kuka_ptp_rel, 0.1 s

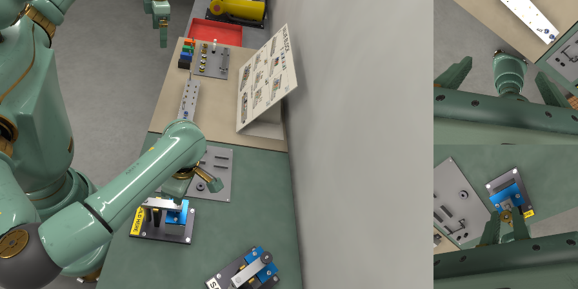R joints 120 58 -100 101 -117 116 32, 494 -316 1040, 0 1 -100, -48 -88 -1, 21. L joints 137 47 -103 100 161 -124 106, 465 240 1147, 0 0 -100, 17 -98 0, 110. Torso joints 277. Base. Camera 447 -652 1653, 21 61 -76, 98 -16 13

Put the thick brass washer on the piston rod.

R: PTP_REL {A1 -0.58, A2 0.21, A3 0.05, A4 0.32, A5 -0.09, A6 -0.60, A7 0.42}
R: GRIP(0.4)
L: PTP_REL {A1 0.03, A2 0.00, A3 0.00, A4 0.05, A5 0.02, A6 0.01, A7 0.04}
